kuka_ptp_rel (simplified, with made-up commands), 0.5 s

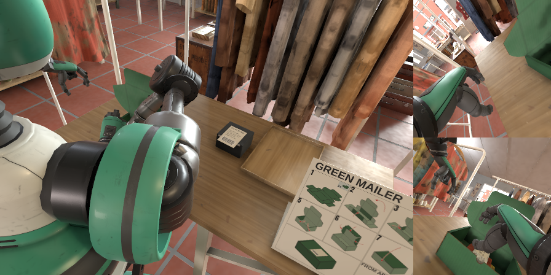R joints 103 -4 -139 110 3 -97 147, 469 77 137, 74 20 -64, 66 1 75, 50, tips 15 14 124, 23 79 125, 6 79 125, -10 40 66, -21 39 60. L joints 70 55 -64 76 86 -49 -16, 639 295 173, 12 -6 -99, -86 50 -13, 65, tips 15 -7 124, 24 -87 125, 6 -87 125, -9 -40 66, -22 -39 60. Torso joints 292. Base. Camera -175 -291 714, 75 3 -66, 11 -99 7

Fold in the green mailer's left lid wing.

R: PTP_REL {A1 -0.15, A2 -0.44, A3 0.26, A4 -0.42, A5 0.30, A6 0.01, A7 -0.38}
R: GRIP(49.9)
L: PTP_REL {A1 -0.26, A2 0.22, A3 0.23, A4 -0.30, A5 0.64, A6 0.12, A7 -0.75}
L: GRIP(65.6)
SET_base({forward -1.6, left 16.0, turn_left -2.44})
